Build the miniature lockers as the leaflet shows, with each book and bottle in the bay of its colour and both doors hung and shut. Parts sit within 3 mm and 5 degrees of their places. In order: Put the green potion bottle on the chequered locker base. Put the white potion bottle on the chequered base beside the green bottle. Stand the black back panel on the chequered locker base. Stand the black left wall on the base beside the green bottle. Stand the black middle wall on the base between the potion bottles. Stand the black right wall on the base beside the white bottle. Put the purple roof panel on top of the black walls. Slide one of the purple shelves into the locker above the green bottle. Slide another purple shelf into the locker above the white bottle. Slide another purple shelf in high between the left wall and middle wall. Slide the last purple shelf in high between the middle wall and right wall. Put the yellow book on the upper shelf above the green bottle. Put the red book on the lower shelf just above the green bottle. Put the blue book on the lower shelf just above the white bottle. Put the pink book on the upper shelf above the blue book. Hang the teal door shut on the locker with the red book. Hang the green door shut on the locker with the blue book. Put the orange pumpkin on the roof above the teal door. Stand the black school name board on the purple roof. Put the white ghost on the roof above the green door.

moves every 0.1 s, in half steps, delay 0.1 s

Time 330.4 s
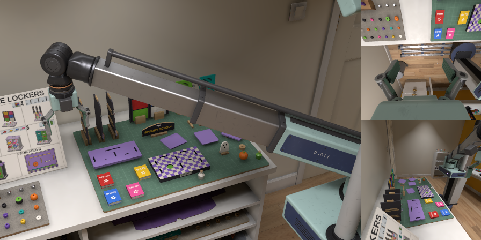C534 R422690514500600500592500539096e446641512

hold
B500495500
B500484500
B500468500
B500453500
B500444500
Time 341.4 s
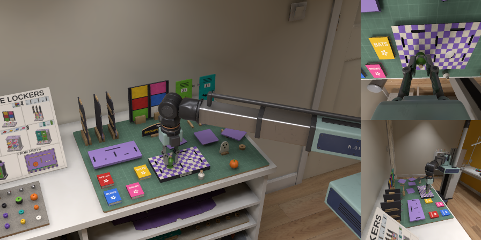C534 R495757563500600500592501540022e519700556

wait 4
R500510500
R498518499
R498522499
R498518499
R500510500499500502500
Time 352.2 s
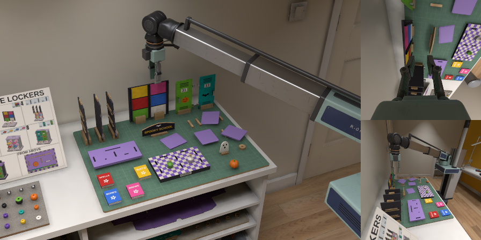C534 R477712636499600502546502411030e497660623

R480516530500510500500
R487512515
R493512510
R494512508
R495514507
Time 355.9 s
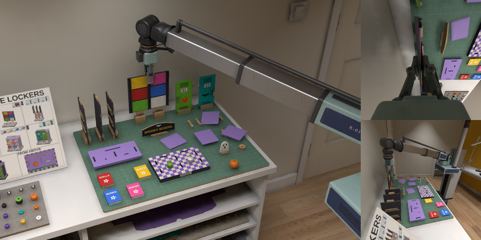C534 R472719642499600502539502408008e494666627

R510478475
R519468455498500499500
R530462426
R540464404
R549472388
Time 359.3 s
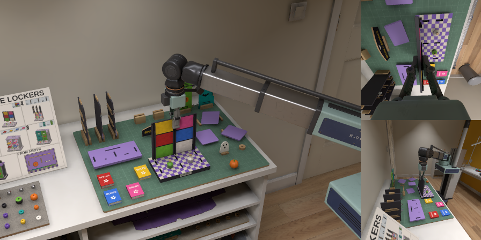C534 R499730580500600500539500408008e522676571

hold
hold
hold
hold
hold
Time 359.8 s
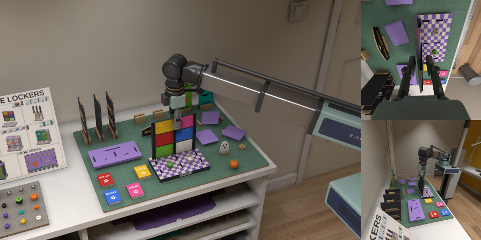C534 R499730580500600500539500408026e522676571

hold
hold
hold
hold
R500480500
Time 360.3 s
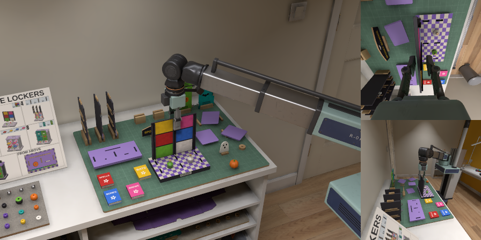C534 R499730580500600500539500408026e522676571

R500460500
R500440500
R500436500
R500442500
R500452500
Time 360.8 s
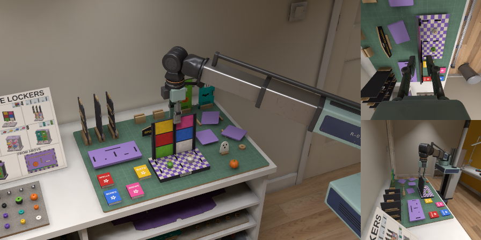C534 R499722580500600500539500408026e522669571

R500468500
R500478500
R500486500
R500488500
R500490500
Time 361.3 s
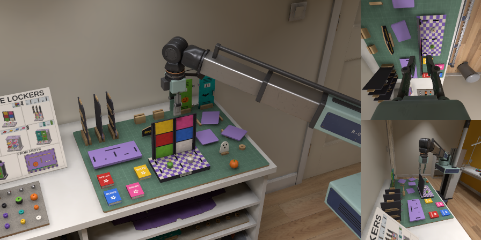C534 R499714580500600500539500408026e521662571

R500490500
R500488500
R500486500
hold
R500494500
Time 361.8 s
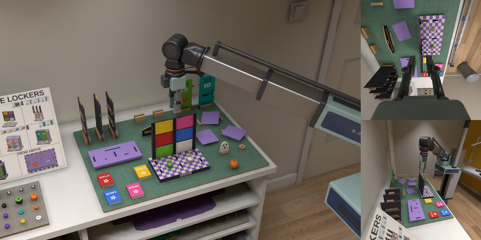C534 R499712580500600500539500408026e521660571

hold
hold
B500503500
B500513500
B500527500
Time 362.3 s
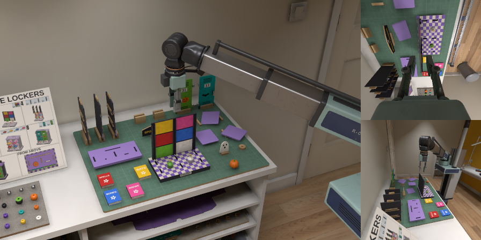C534 R499711580500600500539500408026e521660571

B500541500
B500552500
B500560500
B500563500
B500561500
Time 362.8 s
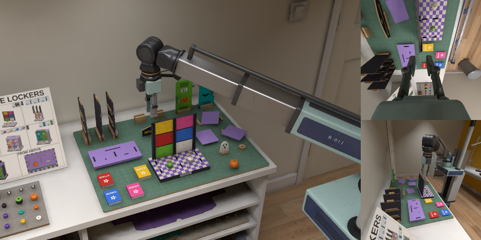C534 R473711569500600500539500408026e495660560

B500555500
B500546501
B500534501
B500520500
hold
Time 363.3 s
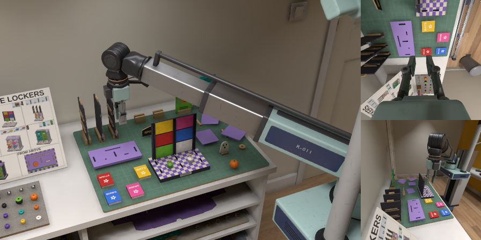C534 R453711560500600500539500408026e477660552

hold
hold
hold
hold
hold
R488498521500486500500
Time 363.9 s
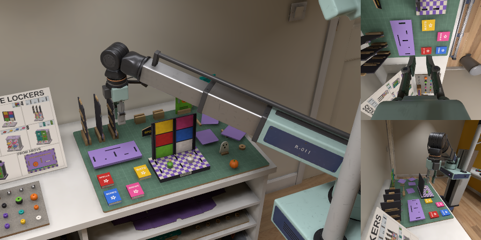C534 R453711560500600500539500408026e475660551

R474494545500470500500
R457488572500452500500
R449482588500444500500
R445480593500438500500
R445480593502438501500
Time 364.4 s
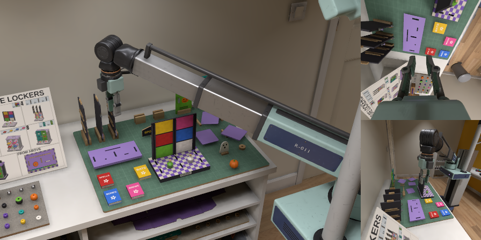C534 R446709572500600500563500422026e469658560

R449482591502436501500
R453484589502436501500
R455490586500436500500
R458496582500436500500
R460502575500436500500
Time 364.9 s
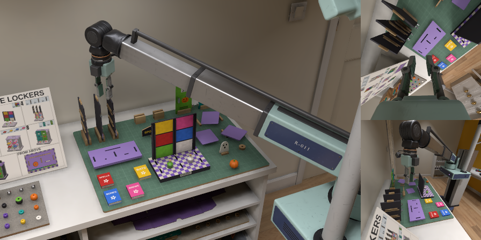C534 R436705592500600500591500459026e458654579

R463508571501436503500
R467514565501438503500
R468522560501438503500
R471530553500438500500
R474534545500442500500
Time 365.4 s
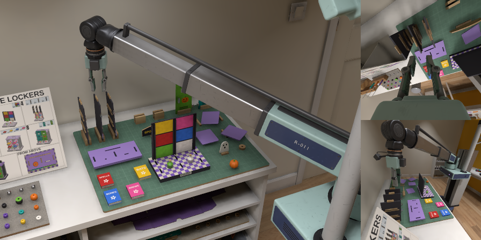C534 R427709608499600500599501510026e449657595

R481530531500454500500
R489524516500466500500
R494520508500474500500
R497518505500480500500
R498512503502486501500
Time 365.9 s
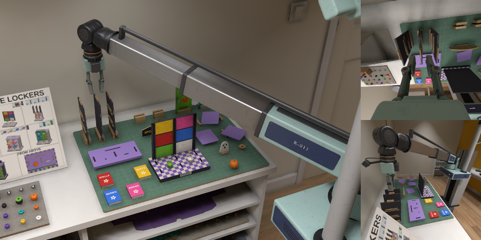C534 R425714612499600499594501535026e446661600

R499506502
hold
hold
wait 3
R500520500498500499500
R498542499
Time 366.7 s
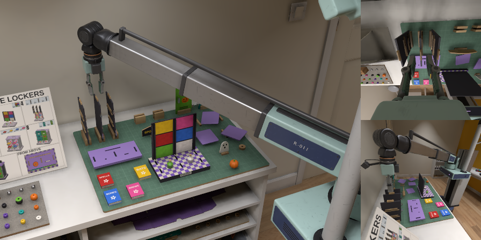C534 R424715612498600500592502539026e446662600

R498560499
R498564499
R500554500
R500540500
R500524500
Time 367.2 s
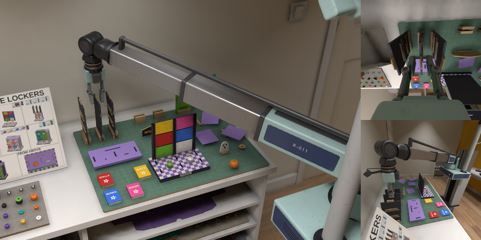C534 R424726612499600499592501539026e446672600

hold
hold
R500500500499500502474
hold
hold
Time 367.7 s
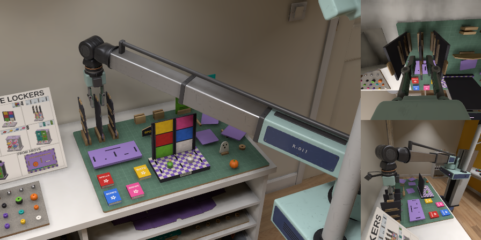C534 R424729612499600499592502539026e446675600

hold
hold
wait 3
R500496500
R500484500e498484499
R500468500e500468500
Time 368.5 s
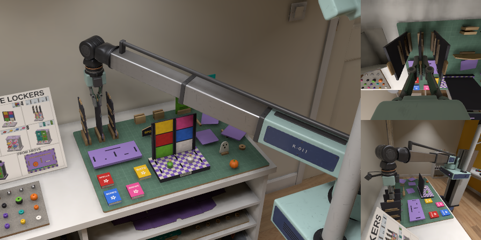C534 R424729612498600499592502539004e446675600

R500448500e499450502
R500438500e500438500
R500432500e498434499
R500436500e498438499
R500450500e500450500
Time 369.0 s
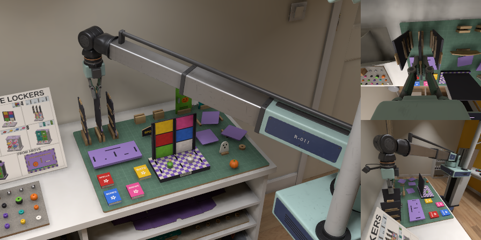C534 R424717612498600499592502539004e446661600

R500456500e500454500
R500452500e498452499
R500448500e500448500
R500456500e500454500
R500472500e499470497
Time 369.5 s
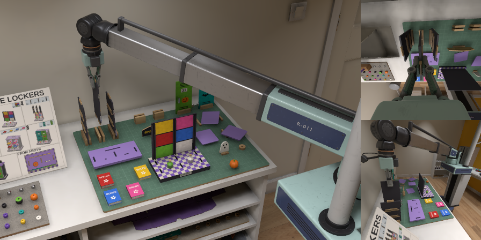C534 R424706612498600499592502539004e446651600

hold
hold
R500498500
hold
hold
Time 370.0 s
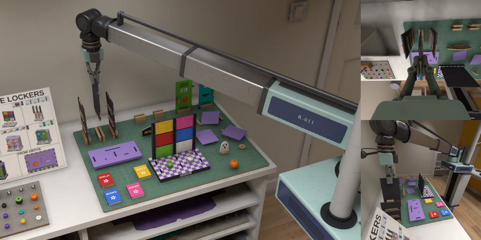C534 R424704612498600499592502539004e446650600

R503494499
R510476490
R520452478
R544432455
R564426435501500498500
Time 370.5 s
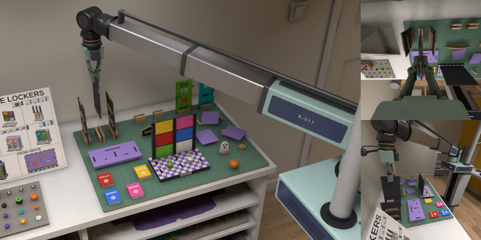C534 R426699610498600499592502539004e449644597

R581428422
R588436415
R592444416
R598452415
R601456414
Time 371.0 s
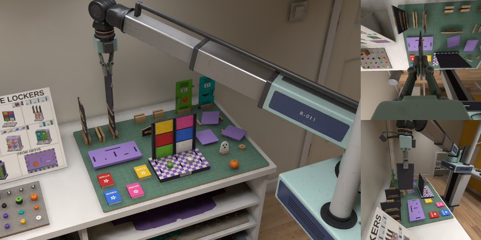C534 R442686595499600499592501539004e464634583

R604460414
R604466416
R609474417499500497500
R609486420
R608498421
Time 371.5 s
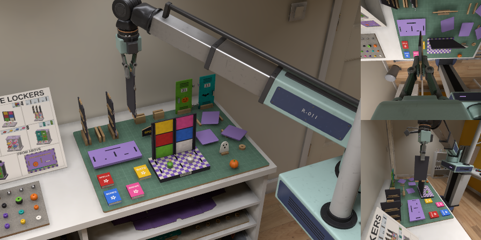C534 R466677575499600499592501539004e490627562

R592512434
R571520450
R546520469
R527518482
R514514490
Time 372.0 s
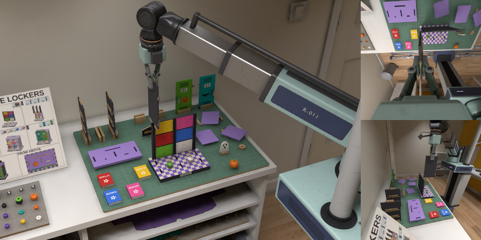C534 R483680563500600499592501539004e505631552

R509514494
R508514496
R507516497
hold
hold
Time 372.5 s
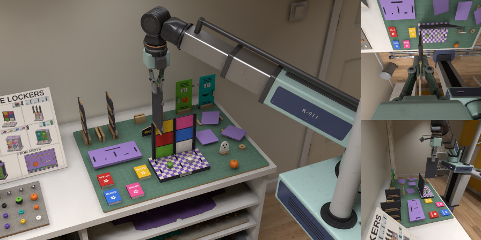C534 R485683561500600499592501539004e506633551

hold
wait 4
R500518500
R500538500
R500564500
R500580500
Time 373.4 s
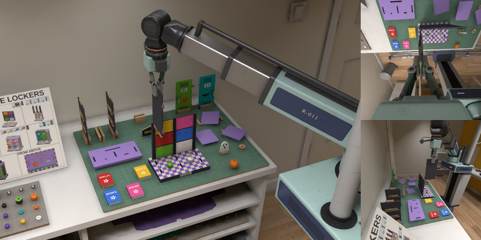C534 R485686561500600499592501539004e506636551

R500602500
R500618500
R500624500
R500620500
R502596501
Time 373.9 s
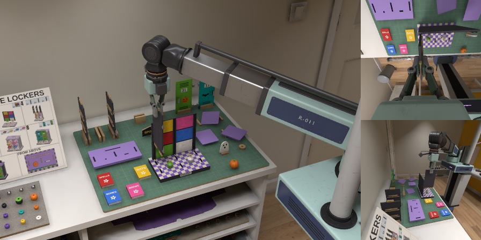C534 R485711561500600499592500539004e507659551

R502570501
R502546501
R500534500
R500532500
R500530500
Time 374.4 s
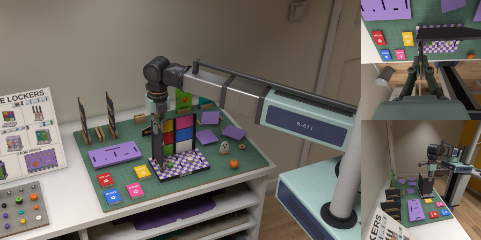C534 R485724562500600499592501539004e507669551

R500520500
R500510500
hold
hold
R500500500501500498516
hold
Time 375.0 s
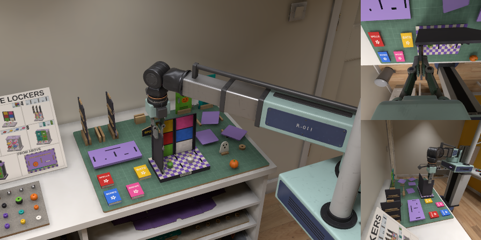C534 R485728562500600499592501539004e507671551

hold
hold
hold
hold
hold
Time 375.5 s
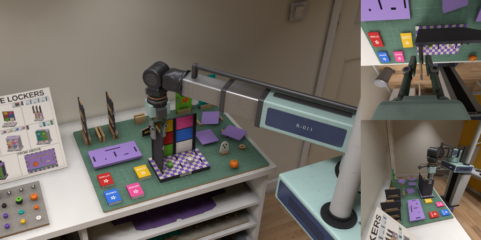C534 R485728562500600500592500539022e507671551

hold
R500478500
R500454500
R500434500
R500432500
